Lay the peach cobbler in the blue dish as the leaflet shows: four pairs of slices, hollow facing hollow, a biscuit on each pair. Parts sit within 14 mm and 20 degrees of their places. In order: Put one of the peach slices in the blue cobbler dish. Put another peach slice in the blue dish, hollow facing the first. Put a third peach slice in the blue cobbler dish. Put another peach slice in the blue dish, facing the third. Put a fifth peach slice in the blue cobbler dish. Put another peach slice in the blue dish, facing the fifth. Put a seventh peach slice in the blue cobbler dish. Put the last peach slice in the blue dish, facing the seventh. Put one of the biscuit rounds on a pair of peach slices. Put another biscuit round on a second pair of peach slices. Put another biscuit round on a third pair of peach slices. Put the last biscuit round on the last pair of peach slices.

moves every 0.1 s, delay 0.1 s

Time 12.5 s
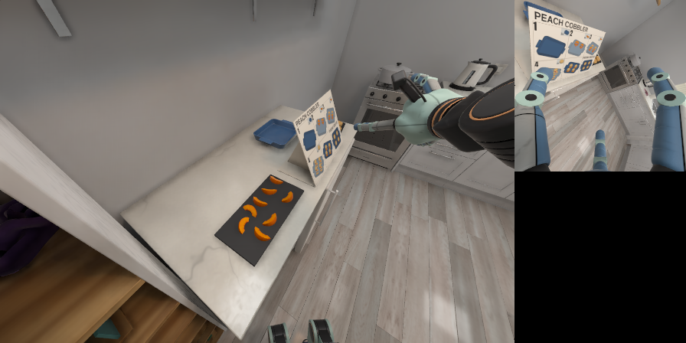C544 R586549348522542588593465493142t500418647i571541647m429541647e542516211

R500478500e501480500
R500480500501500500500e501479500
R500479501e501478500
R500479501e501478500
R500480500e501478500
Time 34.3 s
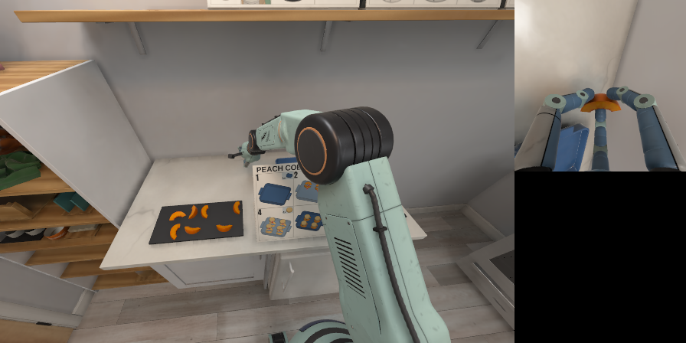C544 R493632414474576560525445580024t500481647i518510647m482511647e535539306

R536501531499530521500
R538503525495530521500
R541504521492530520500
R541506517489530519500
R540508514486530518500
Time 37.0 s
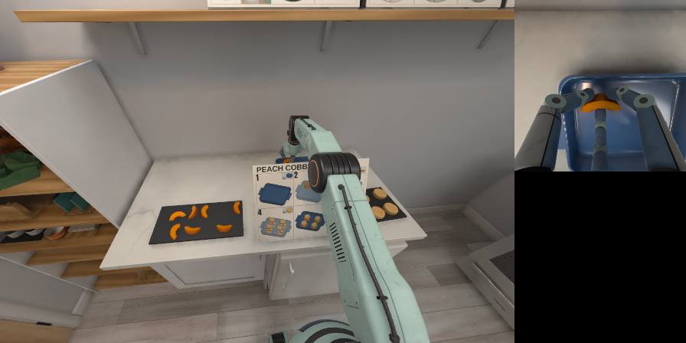C544 R547654432498597523591512459024t500481647i518510647m482511647e552578332

R499505500
R500506500
R500506500
R500506500
R500506500
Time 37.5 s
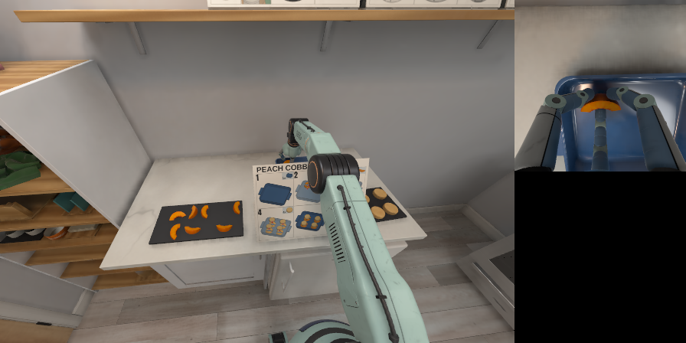C544 R546657432498597523591512459024t500481647i518510647m482511647e552580332

R500505500
R500505500
R500505500
R500504500
R500503500
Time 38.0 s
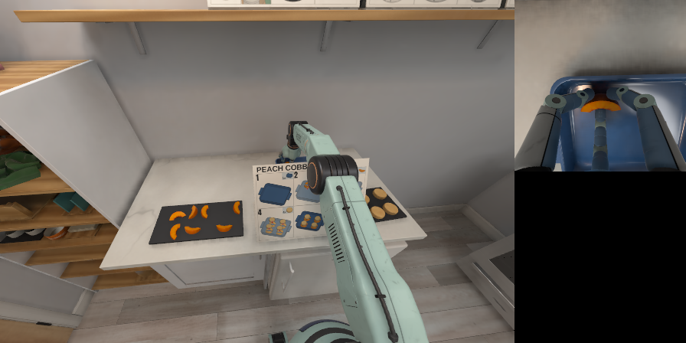C544 R546660432498597523591512459024t500481647i518510647m482511647e552581332

R500504500
R500504500
R500500500
hold
hold
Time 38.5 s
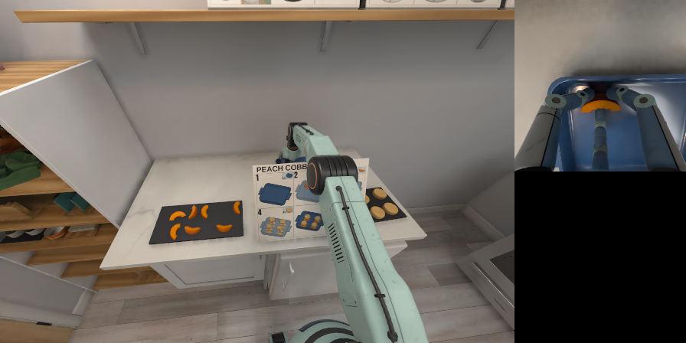C544 R546661432498597523591512459023t500481647i518509647m483511647e552581333

hold
hold
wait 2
R500500501
R500499501499500500500
Rt500501499i498500499m502498499
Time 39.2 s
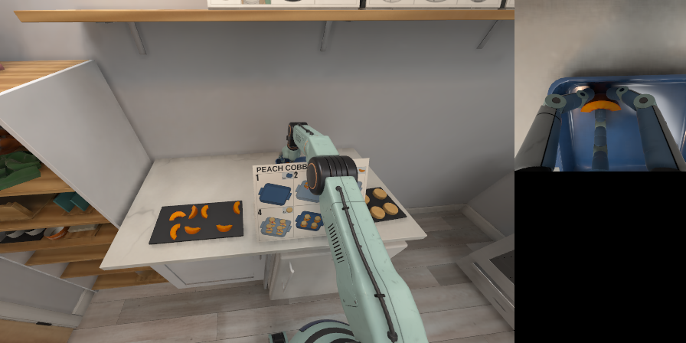C544 R546661432498597523591512459024t500481647i518509647m482511647e552582333

Rt500497499i502502499m499500499
Rt500494500i504503500m496502500
Rt500494500i504503500
Rm497502500
Rt500499500
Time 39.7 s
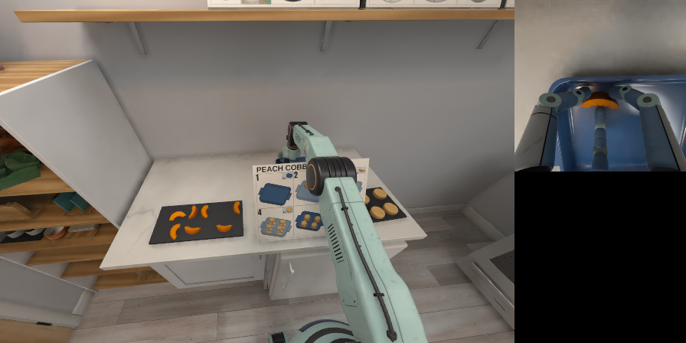C544 R546661432498597522591511459033t500475647i521512646m479512647e552583333

hold
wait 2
R499494501
R497485501501499500500t500497500i503502500m498501500
R489476502505498500500
R480468502509496500500i502501500m498501500
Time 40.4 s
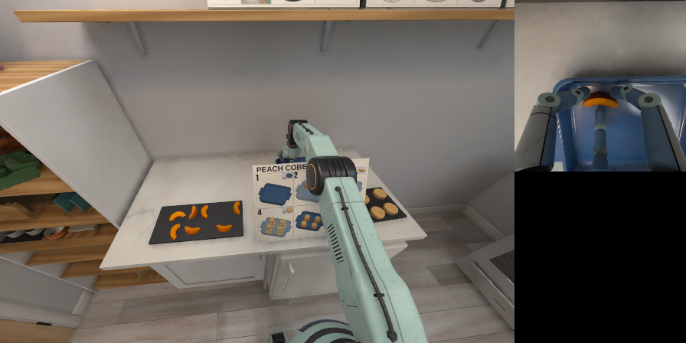C544 R546658433498597523591512460036t500474647i523513646m477513647e552581332

R470465499513494500500
R464468494515493500500
R458470488516492501500
R455472484516491502500
R453474480515490502500
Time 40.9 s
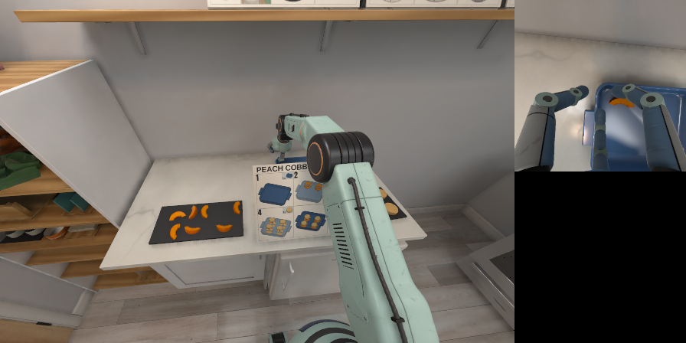C544 R529640431493589545594520474040t500472647i525514646m476514647e545556321

R450476477514489501500
R446477474513488501500
R446480471510488501500
R446483467507487501500
R448487463504487500500
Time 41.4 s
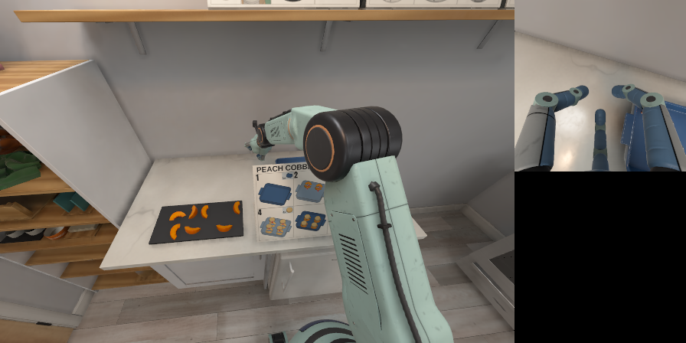C544 R500627419479574564597526501040t500472647i525514646m476514647e538538306

R452491456500487498500
R458496450496488496500
R465502445493488495500
R472509443490488493500
R479515441487488491500
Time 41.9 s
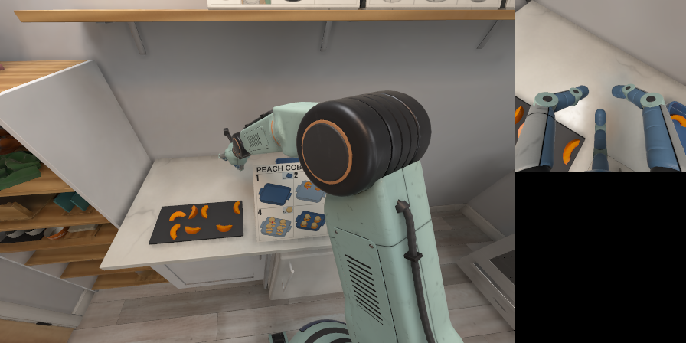C544 R476623394469576557595522523040t500472647i525514646m476514647e532529293

R485520442486489489500
R490524443484490488500
R494528443482490487500
R499530445482490485500
R502532447482490484500
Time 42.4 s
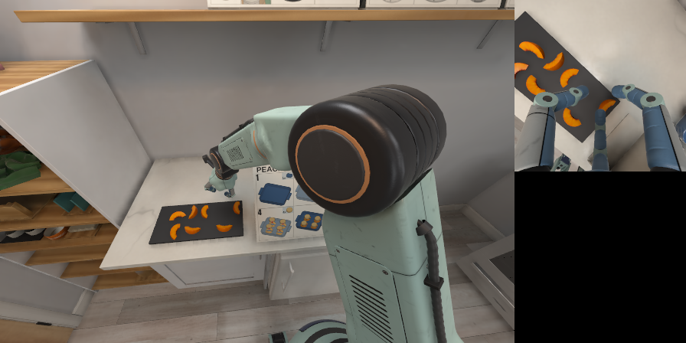C544 R469635361477593529592511538040t500472647i525514646m476514647e528526286

R503531454483492485500
R504528463485494488500
R504522477490496492500
R503515488495498495500
R501508496
